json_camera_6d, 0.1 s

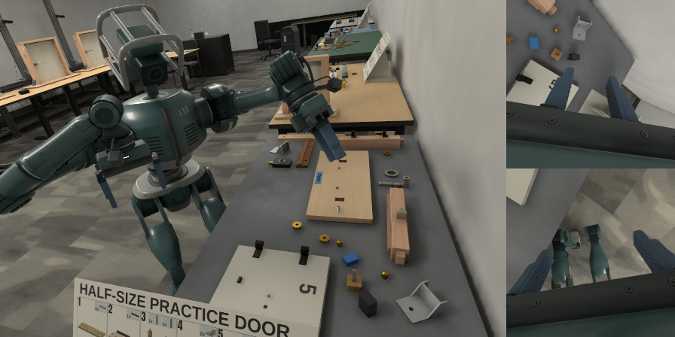R -281 59 740, 14 87 48, -85 35 -38, 110. L 173 -30 635, 49 87 -4, 0 -5 -100, 45. Base. Camera 1378, -14 -87 -48
{"right": {"position": [-0.281, 0.059, 0.740], "rotation": [0.499, 0.354, -0.791, -0.855, 0.351, -0.382], "gripper": 0.110}, "left": {"position": [0.173, -0.030, 0.635], "rotation": [0.871, -0.490, 0.026, 0.002, -0.049, -0.999], "gripper": 0.045}, "base": [0.000, 0.000, 0.000]}

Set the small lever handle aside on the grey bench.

{"right": {"position": [-0.281, 0.059, 0.740], "rotation": [0.499, 0.352, -0.792, -0.855, 0.351, -0.382], "gripper": 0.110}, "left": {"position": [0.172, -0.030, 0.635], "rotation": [0.871, -0.491, 0.025, 0.002, -0.048, -0.999], "gripper": 0.045}, "base": [-0.017, 0.027, 0.113]}
